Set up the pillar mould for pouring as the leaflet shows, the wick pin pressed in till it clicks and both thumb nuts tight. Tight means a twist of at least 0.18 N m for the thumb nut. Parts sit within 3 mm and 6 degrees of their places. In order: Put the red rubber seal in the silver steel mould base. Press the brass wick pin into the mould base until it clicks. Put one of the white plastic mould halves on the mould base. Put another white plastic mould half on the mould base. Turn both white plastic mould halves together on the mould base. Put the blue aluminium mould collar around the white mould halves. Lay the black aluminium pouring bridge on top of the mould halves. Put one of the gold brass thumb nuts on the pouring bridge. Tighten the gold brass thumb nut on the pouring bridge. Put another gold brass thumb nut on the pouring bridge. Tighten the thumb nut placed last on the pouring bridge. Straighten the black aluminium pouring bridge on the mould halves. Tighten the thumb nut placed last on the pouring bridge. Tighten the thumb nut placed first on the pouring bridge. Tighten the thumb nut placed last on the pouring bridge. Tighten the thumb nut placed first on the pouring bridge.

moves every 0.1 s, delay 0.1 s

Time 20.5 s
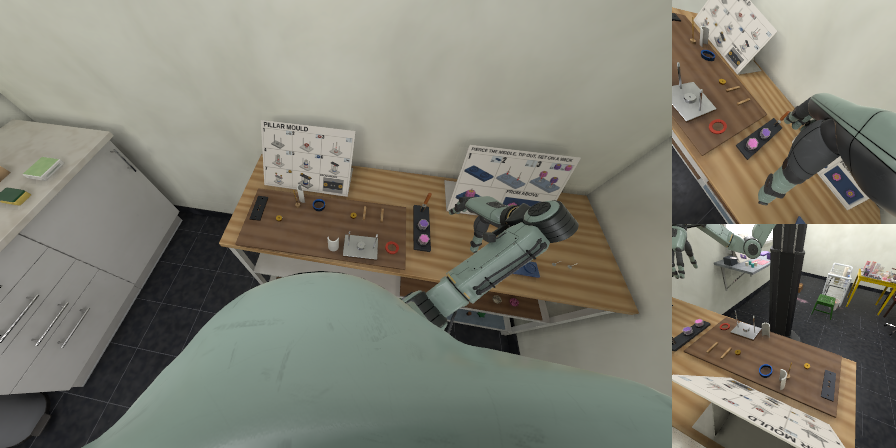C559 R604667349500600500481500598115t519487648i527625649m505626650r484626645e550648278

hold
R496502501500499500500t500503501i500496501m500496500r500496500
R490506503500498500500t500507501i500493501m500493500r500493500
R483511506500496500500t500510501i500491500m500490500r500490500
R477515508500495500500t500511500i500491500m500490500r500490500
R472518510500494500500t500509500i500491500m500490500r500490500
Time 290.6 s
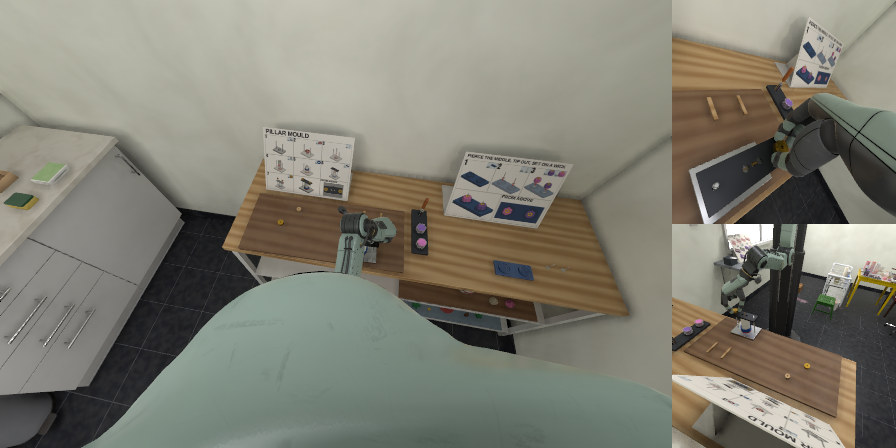C559 R543709361499600501590500543018t521538649i532575650m508575650r487551568e504665259

R501500499499518500500
R501500499498519500500
R501500499499519500500
R501500499499519500500
R500500499499519500500
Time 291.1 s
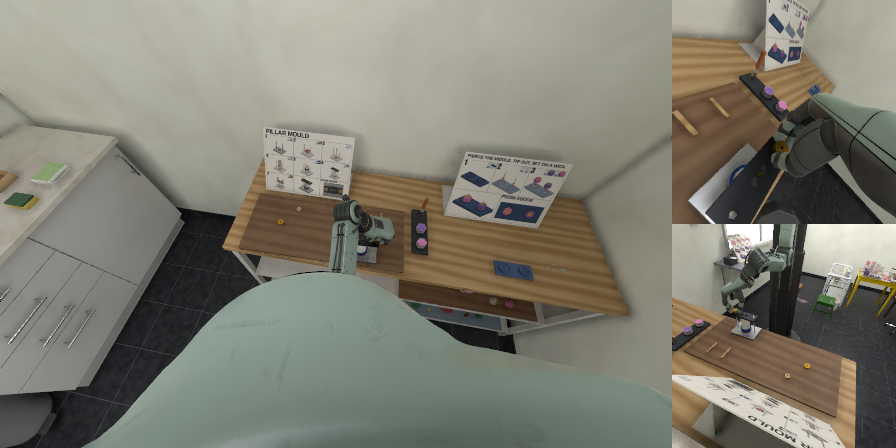C559 R543709361500600501600500509018t521537649i532574650m508575650r487551568e504664269

R500500499499519501500
R500500499499518501500
R500500499499518500500t499515496i498491497r500501499
R500500499499518500500
R500500498499517501500
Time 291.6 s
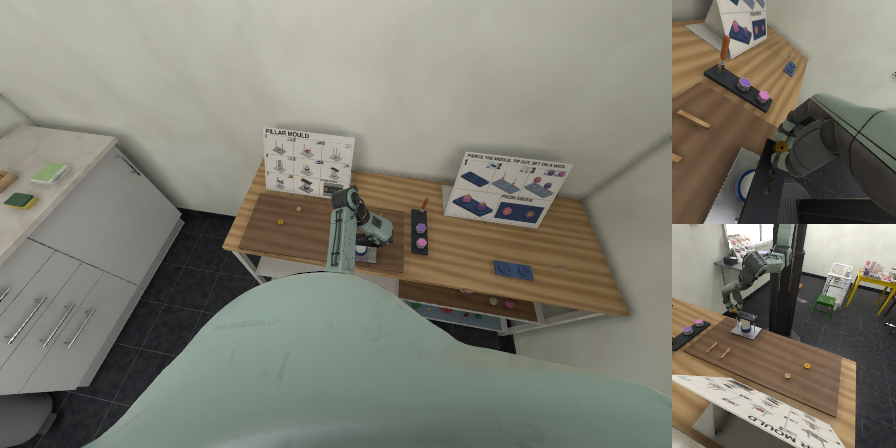C559 R542709361500600501596500473018t521537649i532574650m508575650r487551568e504661280

R500500498499513501500
R500500498499509500500
R499500498499506500500
hold
hold
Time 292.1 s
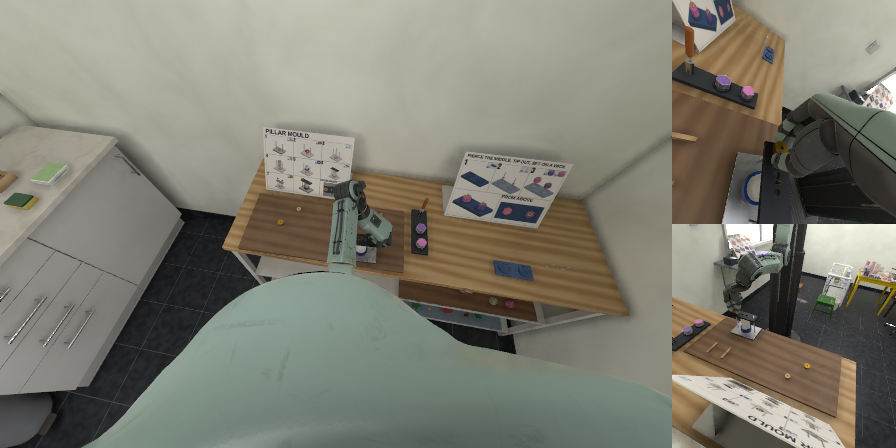C559 R542709361500600500588500452018t520537649i532574650m508574650r487552567e505658287

Rt500512497i499494498m500495498
Rt500504499i499498499m500498499
Rt500499500i500501500m500501500
hold
Rt500499500i500501500m500501500
Rm500501500
Rt500498500i500503500m500503500
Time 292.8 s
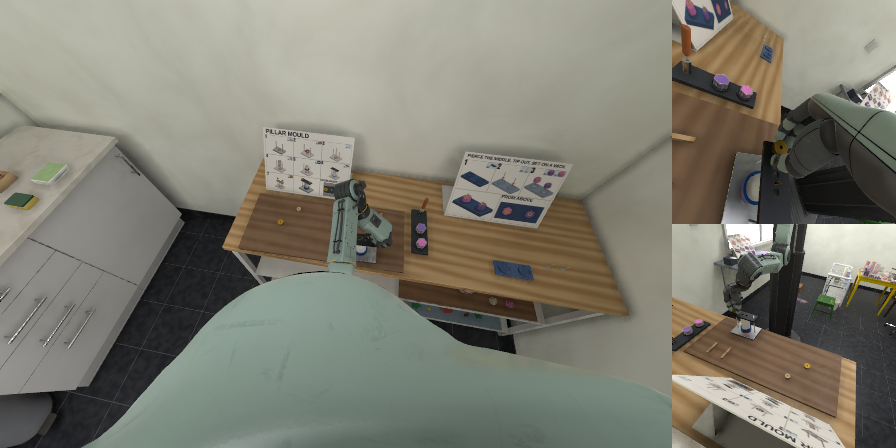C559 R542709361500600500588500452023t520534649i532576650m508576650r487552567e505658287

Rt499494500i499507500m500506500r500498504
Ri499507500r500497507
Rt500497500i499503500r500498509
Rr500499507
Rt500501500r500500505
hold
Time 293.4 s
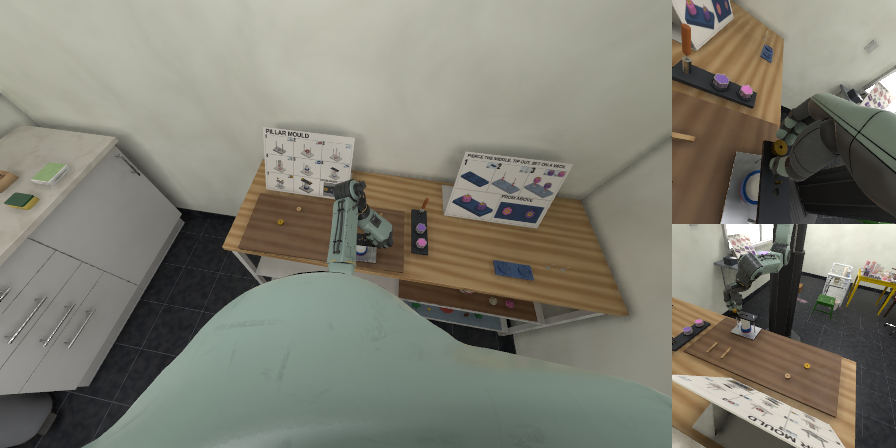C559 R542709361500600499588500452034t519529649i531583650m508582650r487549576e505658287

R500499500500497500500r500500502
R501500500500494500500
R501500499500490500500
R500500499501486500500
R500500499501484500500
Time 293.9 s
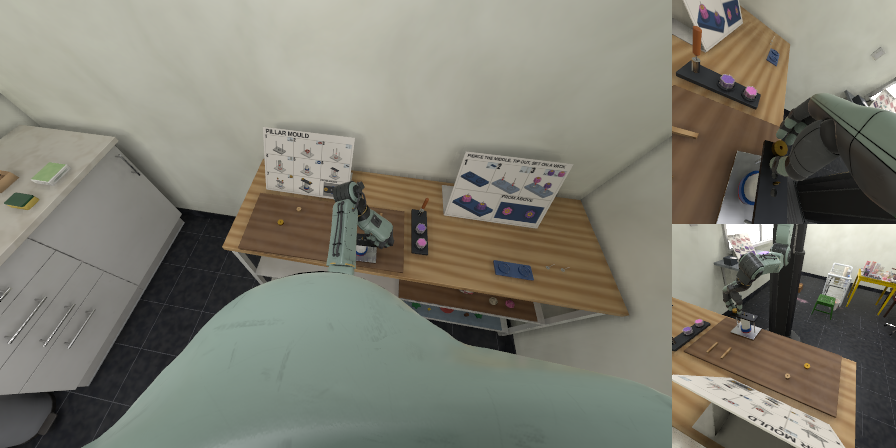C559 R543709361500600499592500460033t519530649i531582650m508582650r487549579e505659285

R500500499500482500500
R500500499500481500500
R500500500500481500500
R500500500501482500500
R500500500501482500500
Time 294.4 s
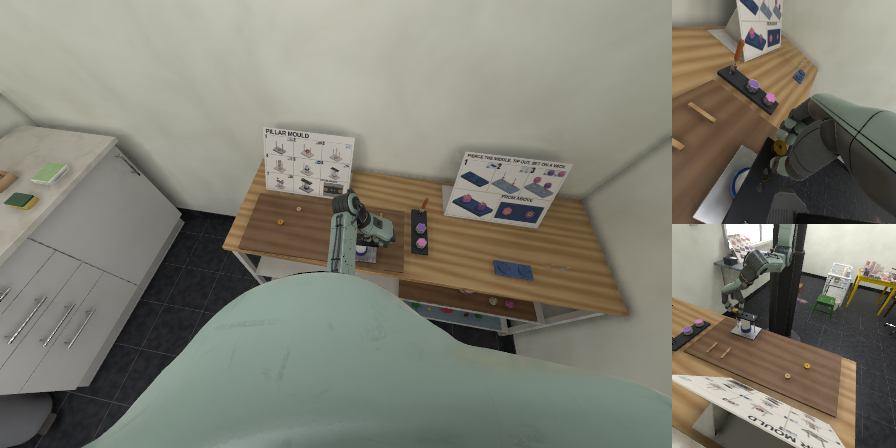C559 R543709361500600499600500494033t519530649i531582650m508582650r487549579e504662274

R500500500500481500500
R500500500500481500500
R500500500501482500500
R500500499501482500500
R500500499501481500500
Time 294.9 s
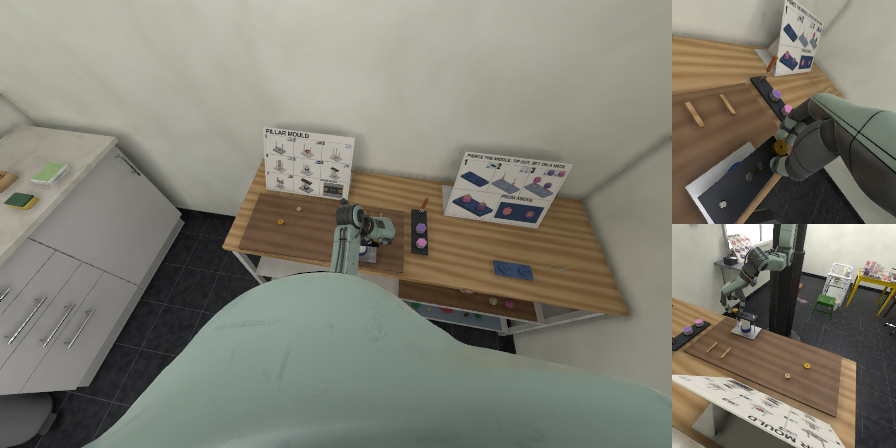C559 R543709361500600499596501529033t519530649i531582650m508582650r487549579e504665264

R500501500501481500500
R501500500500482500500
R500500500500482500500
R500500500501482500500
R500500499501482500500
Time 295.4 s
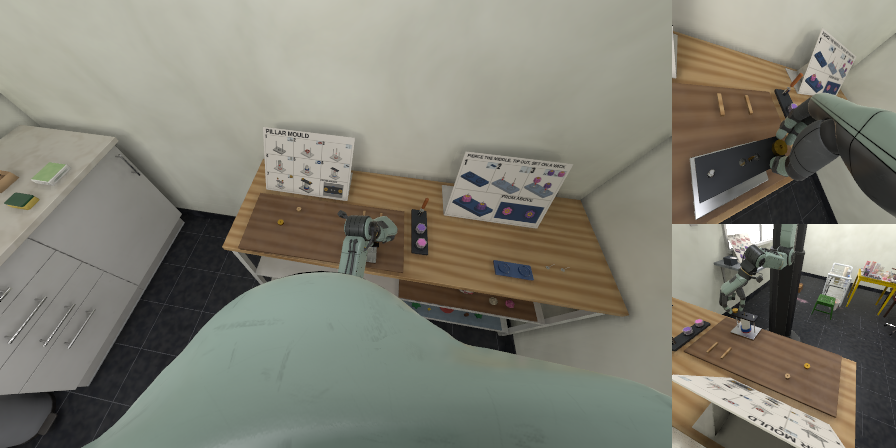C559 R543709361500600499579501561033t519530649i531582650m508582650r487549579e504666257

R500499499501481500500
R501500499500481500500
R501500500500482500500
R500500501500482500500
R500500500500482500500
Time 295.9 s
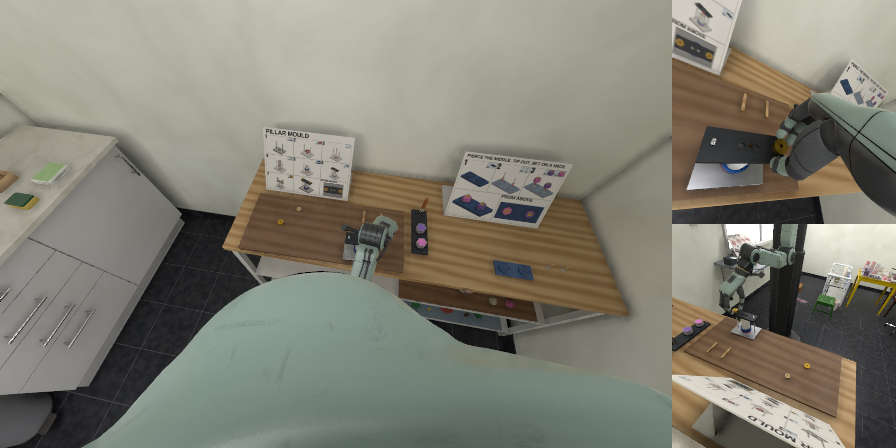C559 R543709361500600499552500585033t519530649i531582650m508582650r487549579e503666253

R500500500500481501500
R501500500501481501500
R501500499501482500500
R500500499500482500500
R500500500499481500500
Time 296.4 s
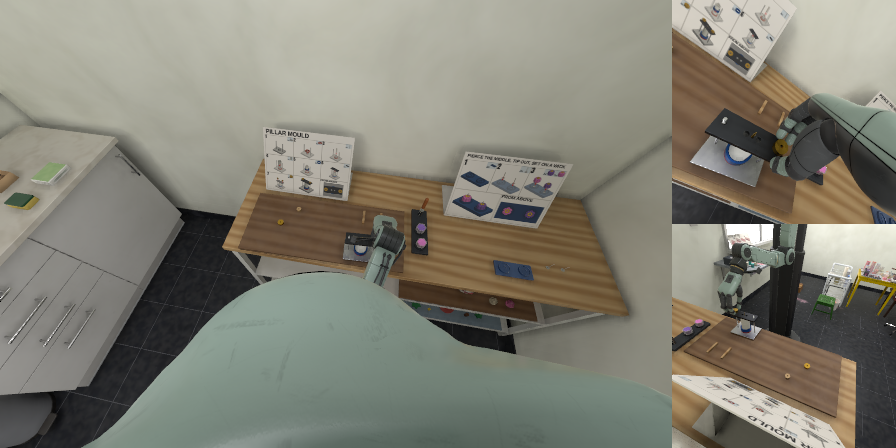C559 R543709361500600500519500598033t519530649i531582650m508582650r487549579e505666254

R500500501500481500500
R500500500500482501500
R500500499500482501500
R501499500500481500500
R500500500500481500500
